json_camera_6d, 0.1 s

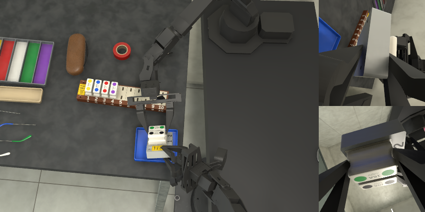R -6 70 1194, 8 100 4, 99 -8 -9, 49. L 17 124 1158, -67 -46 58, -2 -78 -63, 23. Camera 1304, 4 -40 -92
{"right": {"position": [-0.006, 0.070, 1.194], "rotation": [0.088, -0.050, 0.995, 0.993, -0.076, -0.092], "gripper": 0.049}, "left": {"position": [0.017, 0.124, 1.158], "rotation": [-0.742, 0.430, -0.514, -0.016, -0.779, -0.627], "gripper": 0.023}}

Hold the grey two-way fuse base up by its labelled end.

{"right": {"position": [-0.005, 0.070, 1.195], "rotation": [0.084, -0.054, 0.995, 0.993, -0.075, -0.088], "gripper": 0.039}, "left": {"position": [0.018, 0.124, 1.158], "rotation": [-0.742, 0.419, -0.524, -0.013, -0.790, -0.613], "gripper": 0.012}}
